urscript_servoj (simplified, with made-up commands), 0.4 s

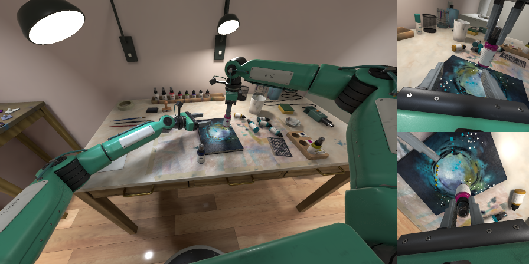R joints 110 42 -107 86 -75 87 154, 660 -273 137, 0 1 -100, 92 -39 0, 22. L joints 69 17 -78 79 121 -18 129, 697 -163 89, 27 -95 -17, -96 -28 2, 72. Torso joints 478. Base. Camera 139 -18 497, 74 -15 -66, -20 -98 0
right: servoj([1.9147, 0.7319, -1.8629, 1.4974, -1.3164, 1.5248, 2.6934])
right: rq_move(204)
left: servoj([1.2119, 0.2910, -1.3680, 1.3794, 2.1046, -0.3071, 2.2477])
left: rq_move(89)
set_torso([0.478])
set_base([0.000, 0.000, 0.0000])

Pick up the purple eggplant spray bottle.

right: servoj([1.8737, 0.5445, -1.8396, 1.3151, -1.2985, 1.5236, 2.7327])
right: rq_move(255)
left: servoj([1.2130, 0.2915, -1.3693, 1.3812, 2.1041, -0.3060, 2.2492])
